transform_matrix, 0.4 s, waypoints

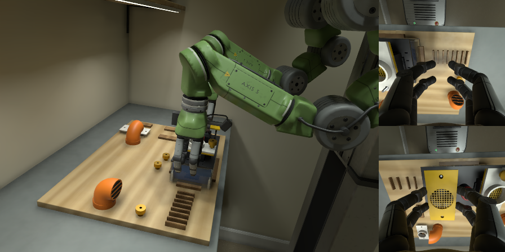R 351 -61 155, 1 0 -100, 0 100 0, 53, tips 18 -34 146, 18 34 146, -18 34 146, -18 -34 146. L 354 192 138, 0 0 -100, 0 100 0, 24, tips 19 20 147, 18 -20 147, -18 -20 146, -18 20 147. Base. Camera 277 735 473, 14 -91 -39, -98 -19 10
right matrix: -1.000 0.000 0.007 0.351 0.000 1.000 -0.004 -0.061 -0.007 -0.004 -1.000 0.155; gripper: 0.053; thumb: 0.018 -0.034 0.146; index: 0.018 0.034 0.146; middle: -0.018 0.034 0.146; ring: -0.018 -0.034 0.146
left matrix: -1.000 0.002 0.003 0.354 0.002 1.000 -0.001 0.192 -0.003 -0.001 -1.000 0.138; gripper: 0.024; thumb: 0.019 0.020 0.147; index: 0.018 -0.020 0.147; middle: -0.018 -0.020 0.146; ring: -0.018 0.020 0.147
base: 0.000 0.000 0.000

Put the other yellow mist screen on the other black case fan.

right matrix: -1.000 0.000 0.016 0.352 0.000 1.000 -0.007 -0.061 -0.016 -0.007 -1.000 0.146; gripper: 0.038; thumb: 0.018 -0.024 0.144; index: 0.018 0.018 0.142; middle: -0.018 0.018 0.142; ring: -0.018 -0.018 0.143
left middle: -0.018 -0.019 0.146
